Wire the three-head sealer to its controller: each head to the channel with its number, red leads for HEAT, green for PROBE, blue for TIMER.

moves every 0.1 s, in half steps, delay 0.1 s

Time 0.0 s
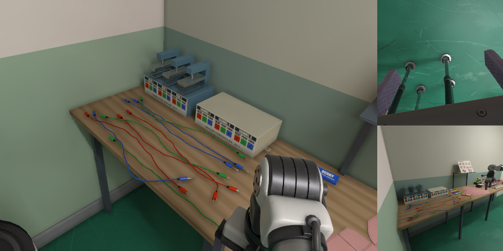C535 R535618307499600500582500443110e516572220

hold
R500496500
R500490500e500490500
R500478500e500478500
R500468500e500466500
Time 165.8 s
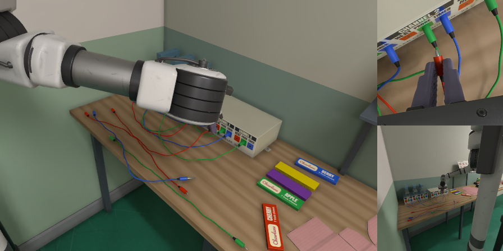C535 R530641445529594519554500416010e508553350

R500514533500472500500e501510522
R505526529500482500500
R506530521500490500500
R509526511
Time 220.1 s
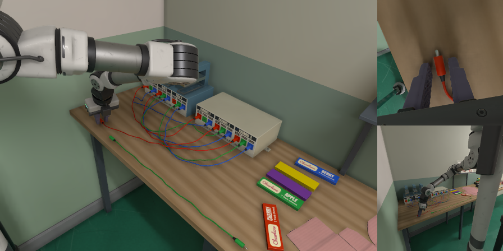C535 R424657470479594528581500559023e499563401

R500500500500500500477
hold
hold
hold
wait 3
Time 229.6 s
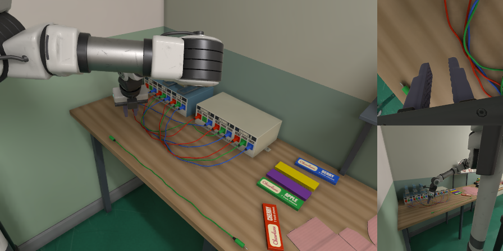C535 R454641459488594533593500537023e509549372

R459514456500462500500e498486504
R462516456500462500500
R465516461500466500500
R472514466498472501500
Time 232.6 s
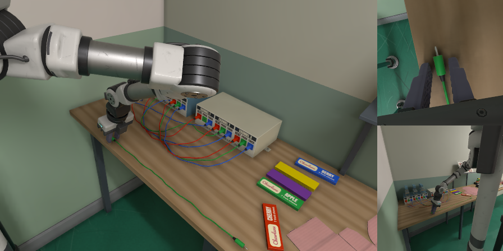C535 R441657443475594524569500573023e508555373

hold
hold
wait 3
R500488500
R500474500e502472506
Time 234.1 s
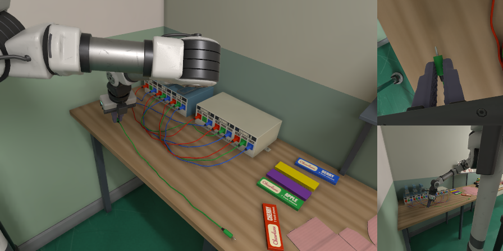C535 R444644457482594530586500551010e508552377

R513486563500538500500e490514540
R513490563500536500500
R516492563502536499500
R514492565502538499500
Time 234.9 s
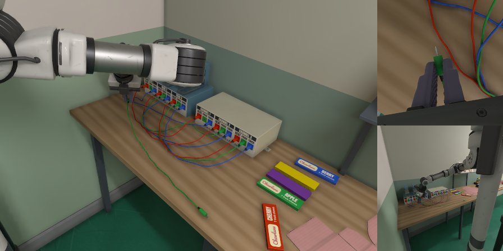C535 R450640485500594535600500498010e502561395

R513502560500538500500e473512551
R513502560502536499500e471514550
R515502562502536499500e467512553
R513502563500536500500e465512552
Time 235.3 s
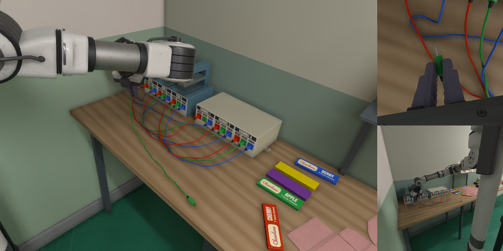C535 R452640497509594533597500474010e496563406

R513504560500538500500e462512552
R513504560502538499500e459508552
R512506559502534499500e456508551
R511506554501532502500e458508544
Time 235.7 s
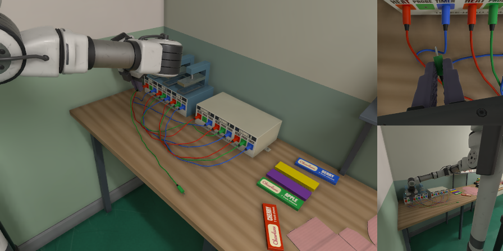C535 R456641512519594529584500445010e488565418

R512516541501524502500
R514526532500514500500
R513528520502506499500
R510524513
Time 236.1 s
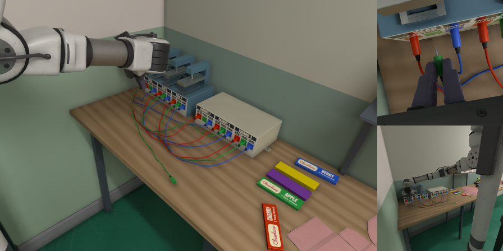C535 R458643520523594525573500432010e480568426

R505514506
R501504502500500500500
hold
hold
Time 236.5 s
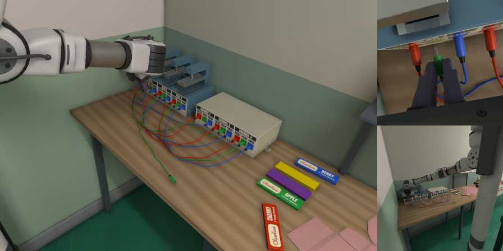C535 R460648523524594526572501430010e478570427

R503500500
R504500502
R505500504
R505500506
R505500506
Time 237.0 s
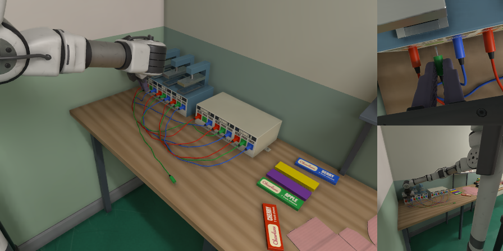C535 R461648523524594526572501430010e478570427

R505500506
R506500508
R509498508
R510498510502500499500
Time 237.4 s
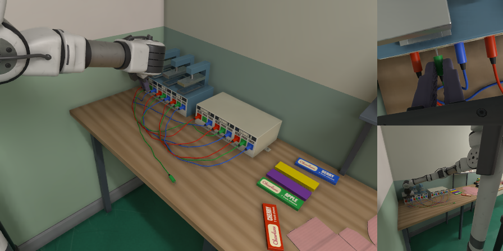C535 R461648524524594525572501431010e477570427

R511498511503502498500
R511498511
R515498513505500496500
R517498515
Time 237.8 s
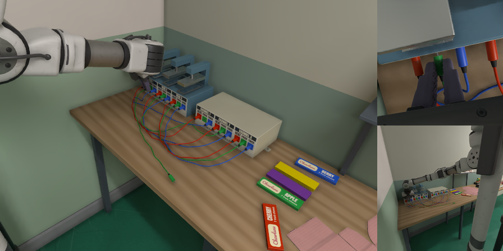C535 R462648525524594525571500430010e476570428

R519498518506500495500
R519498518
hold
hold
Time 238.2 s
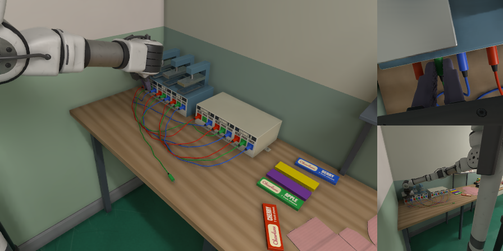C535 R463648526524594525571500430010e476570428

R506498505503500498500e504488499
R502498499502500499500e506492498
R500498497500500500500
R500498497
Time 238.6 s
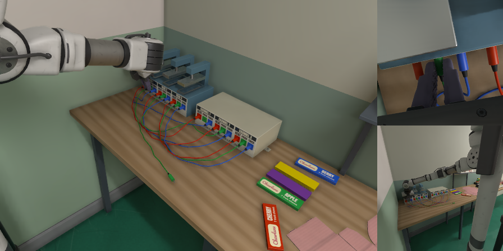C535 R463648526524594525572500430010e476569428

hold
hold
R500500500500500500500
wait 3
R499500498500500500510
R499500498500500500507
hold
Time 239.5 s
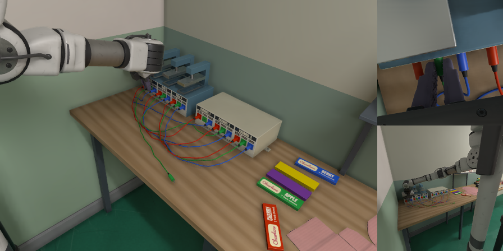C535 R463648526524594526572501430010e477569428

hold
hold
hold
R499494498
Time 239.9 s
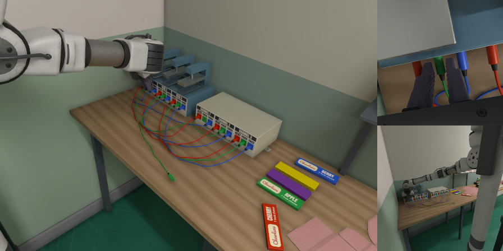C535 R463648526524594526572501430017e477569428

R496484495
R496472488500502500506
R496464475500506500500
R501466462500512500500
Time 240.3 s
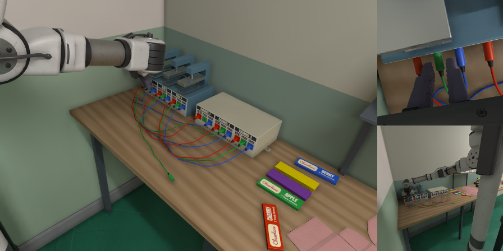C535 R462645525524594525572500430017e478568427

R511480446500522500500e534490469
R520492431500528500500e538494461
R526498419498534501500e541502451
R529500412498538501500e540506447
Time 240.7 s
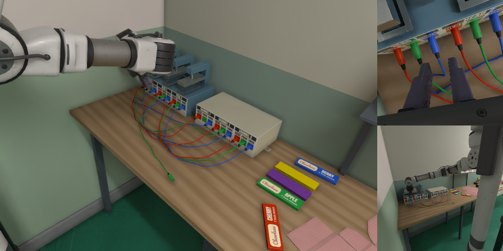C535 R464640515527593523563501422023e486566420

R527502411500538500500e535508448
R527500411499538498500e533508447
R527500411497538500500e530510444
R527500411498538501500e529510442
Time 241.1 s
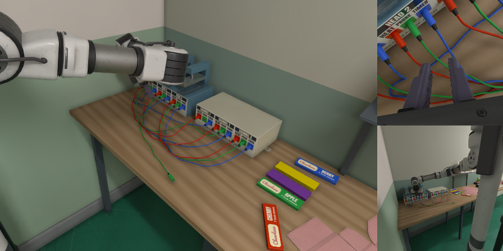C535 R469639497532593515540501408023e494568409

R527500411498538501500e527512439
R527500411498538501500e524512439
R527500411500538500500e521512436
R526500409499538498500e519514433
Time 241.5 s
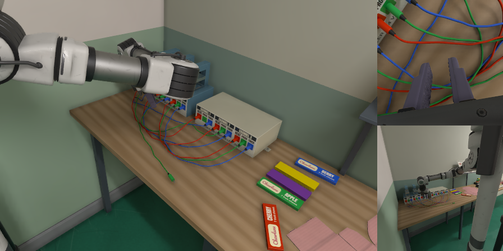C535 R476639475535594504509501400023e500570395

R526502409497536500500e516512432
R527502411498536501500e514510429
R527502411500538500500e511510426
R526502412500538500500e507512427
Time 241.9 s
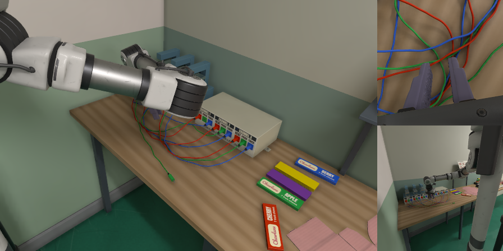C535 R481639458535594495485500401023e503573380

R525504411498538501500e503512425
R525506411498538501500e499512423
R525508411499538498500e495512421
R526510412499538498500e492510420
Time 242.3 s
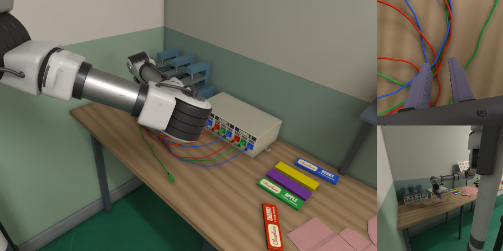C535 R487640437531594484454500411023e504575363

R526512412498536501500e488508419
R525514411498536501500e483508415
R523516412500538500500e478508416
R522514420500536500500e477506424
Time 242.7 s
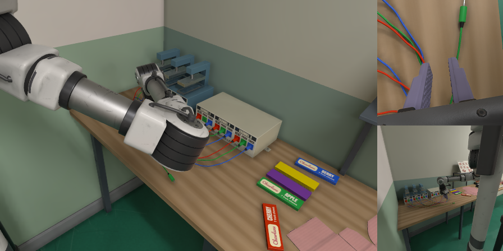C535 R492642420526594477434500424023e502577345

R518512431500530500500e477504437
R514510446498522501500
R510506464498514501500
R507504480499508498500
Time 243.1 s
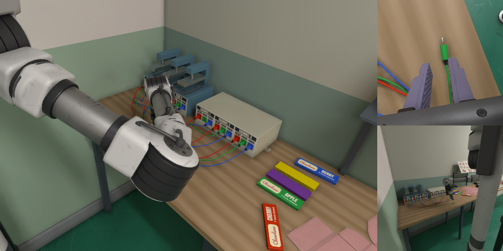C535 R496645404520594472418500443023e497578331

R503502490499504498500
hold
hold
hold
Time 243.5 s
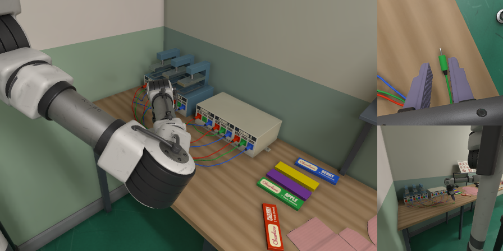C535 R497646400519593470415500447023e496578328

hold
R498508501
R498516501
R498526501501500502500
R498534501
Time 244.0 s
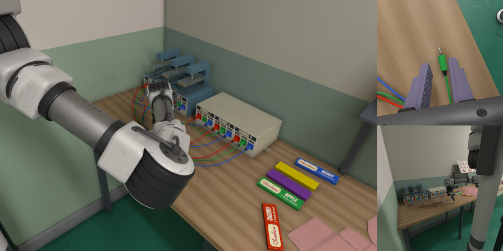C535 R497647400519593470415500447023e495579329

R498534501
R498530501e498508504
R500524500e500504503
R500518500e500504503
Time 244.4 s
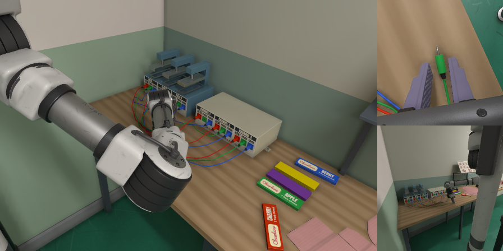C535 R497654400518594470415500447023e494582329

R500510500
hold
hold
R500500500500500500477
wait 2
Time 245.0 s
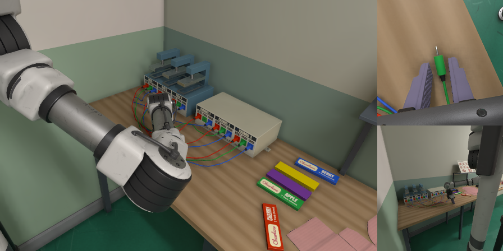C535 R497657400518594470415500447023e494582330

hold
hold
hold
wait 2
R500486500
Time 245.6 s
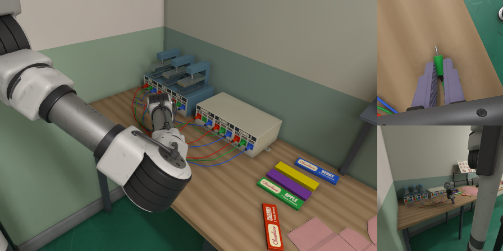C535 R497657400518594470415500447010e494582330

R501472502
R502462506500494500500
R505458514500488500500
R511464527500478500500e520472520
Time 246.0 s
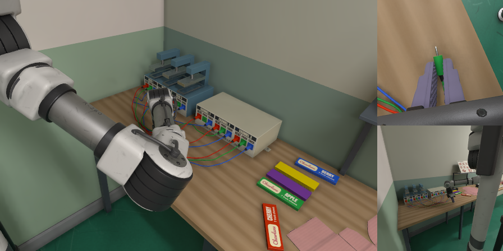C535 R497653400518594470415500447010e495581329

R515472536500470500500
R516476543500464500500
R517478545500462500500
R517480545500462500500
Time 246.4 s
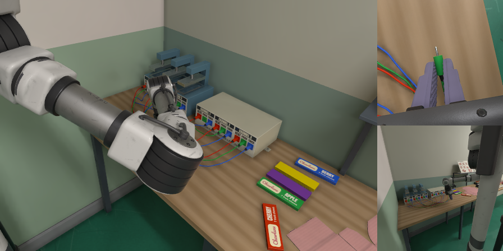C535 R499646407523594474426500432010e499575334

R517482545502462499500e518470527
R515484546502462499500
R517486545500462500500
R515490546500462500500
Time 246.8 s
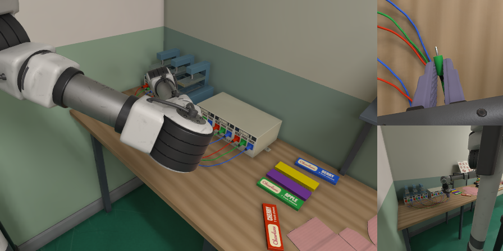C535 R503641418531594483451500413010e503569340

R515494546502462499500
R515496546502462499500e510478523
R515498546500462500500e511474524
R515498546500460500500
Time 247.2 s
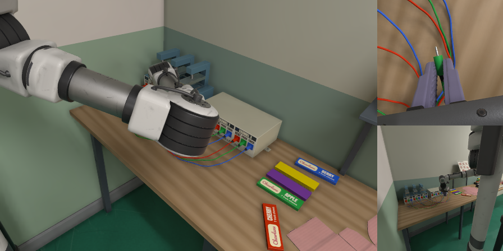C535 R507640427534594493478500402010e505565346

R515500546500462500500
R515500546500462500500
R514500545500462500500
R512502546502462499500
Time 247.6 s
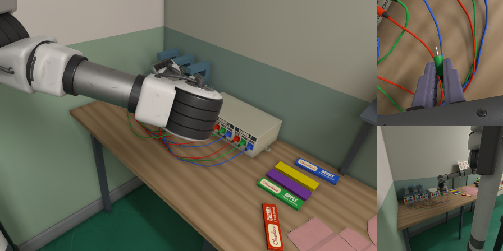C535 R510639437535594502507500400010e507562350

R512502546503462500500e505486519
R514502545500462500500
R514502545500462500500
R512504546500462500500
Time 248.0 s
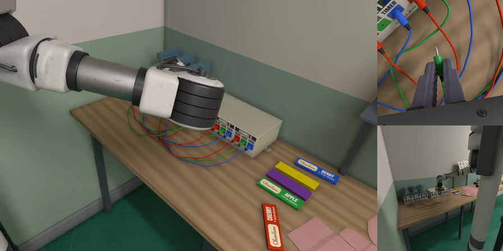C535 R513640446533594511531500405010e508559355

R512504546500462500500
R512504546500462500500e503490523
R512508541500464500500e501494522
R512516536502474499500e500502523
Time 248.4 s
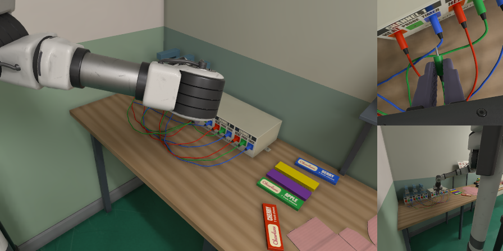C535 R515641456529594520557500418010e509558360

R515526529502482499500
R513530520500490500500
R510526513
R505514506
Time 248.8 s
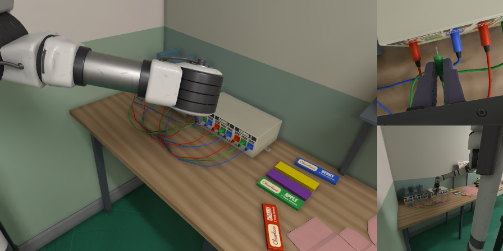C535 R519645463525594525571500429010e508559364

hold
hold
hold
R501500502
R502500503500498500500
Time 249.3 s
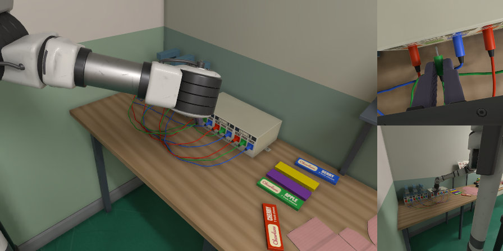C535 R519648464524594525571500430010e508561365

R504500505
R506500508
R508500507
R509500508
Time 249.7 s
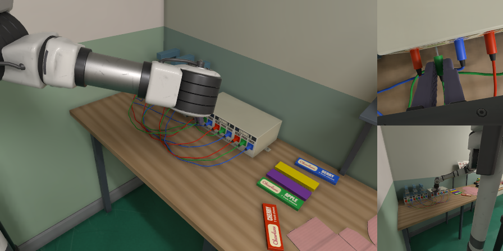C535 R520647466524594525572500430010e508561366

R509500508502500499500
R509500508
R510500510
R511498511503500498500
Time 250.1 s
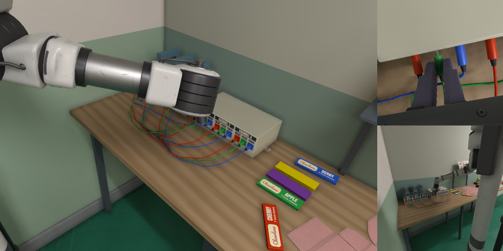C535 R521648466524594525572500430010e508561367

R513498513
R517498515505500496500
R518498517505500494500
R519498518
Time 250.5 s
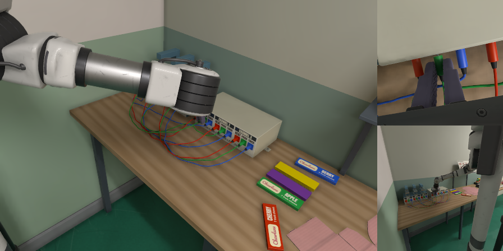C535 R522648467523594525572500430010e508561368

R518498517
hold
hold
R506498505503500498500e502494499
R499498498503500500500e502494496
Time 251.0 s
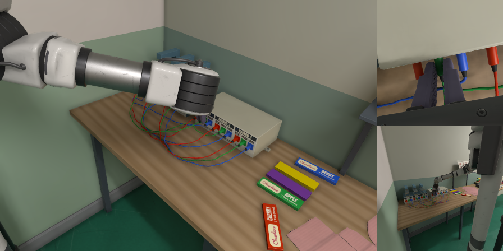C535 R522648468524594525572500430010e508562369

R498498497
hold
hold
R500498500
